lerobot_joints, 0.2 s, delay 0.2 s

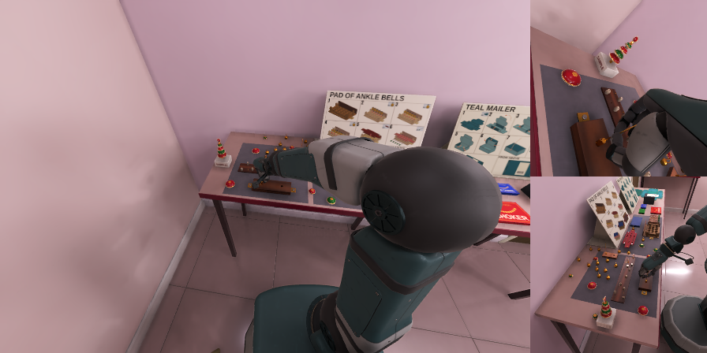R joints -21 6 124 6 -10, 529 187 51, 16 -5 -99, 87 47 12, 0, tips 18 39 106, 19 52 108, 6 44 69. Torso joints 476. Base. Camera 21 173 579, 70 0 -71, 0 -100 0
{"j1.pos": -20.7, "j2.pos": 5.7, "j3.pos": 124.1, "j4.pos": 5.9, "j5.pos": -9.8, "grip.pos": 0, "thumb_x.pos": 17.8, "thumb_y.pos": 38.8, "thumb_z.pos": 106.3, "index_x.pos": 19.0, "index_y.pos": 52.4, "index_z.pos": 107.7, "middle_x.pos": 6.5, "middle_y.pos": 43.5, "middle_z.pos": 68.8, "t1.pos": 475.8, "forward.pos": 0.0, "left.pos": 0.0, "turn_left.pos": 0.0}

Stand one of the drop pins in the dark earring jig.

{"j1.pos": -20.7, "j2.pos": 6.3, "j3.pos": 124.4, "j4.pos": 5.0, "j5.pos": -9.8, "grip.pos": 0, "thumb_x.pos": 17.9, "thumb_y.pos": 40.2, "thumb_z.pos": 105.8, "index_x.pos": 19.3, "index_y.pos": 50.3, "index_z.pos": 106.4, "middle_x.pos": 6.4, "middle_y.pos": 43.5, "middle_z.pos": 68.7, "t1.pos": 475.8, "forward.pos": 0.0, "left.pos": 0.0, "turn_left.pos": 0.0}
